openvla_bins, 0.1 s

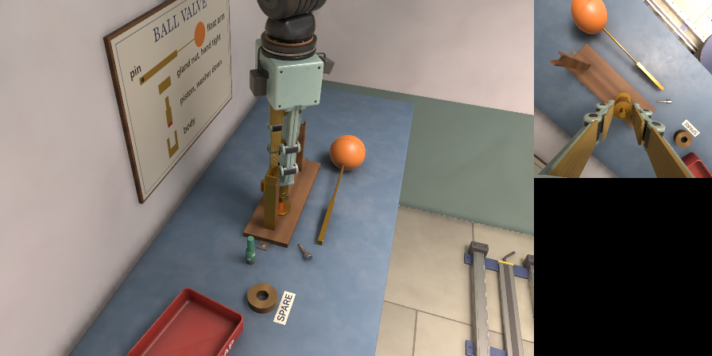R 28 -22 863, -3 78 63, 29 60 -74, 37. Camera 645, 2 -78 -63

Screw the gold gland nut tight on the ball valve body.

128 128 128 128 127 127 76
